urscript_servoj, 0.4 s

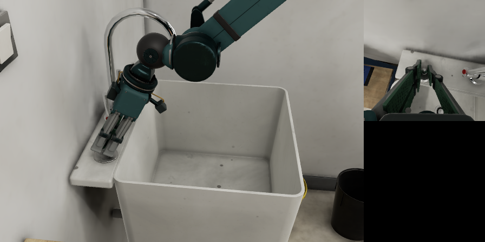R joints 1 44 134 6 62 -13, 1074 0 353, 47 8 -88, 18 -98 1, 20. Torso joints 174. Camera 756 856 1018, 10 -83 -55, -99 -13 0
servoj([0.0259, 0.7624, 2.3390, 0.1025, 1.0886, -0.2291])
rq_move(224)
set_torso([0.174])

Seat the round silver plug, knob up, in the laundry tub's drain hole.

servoj([0.0443, 0.6673, 2.3591, 0.1549, 1.1045, -0.3295])
rq_move(254)
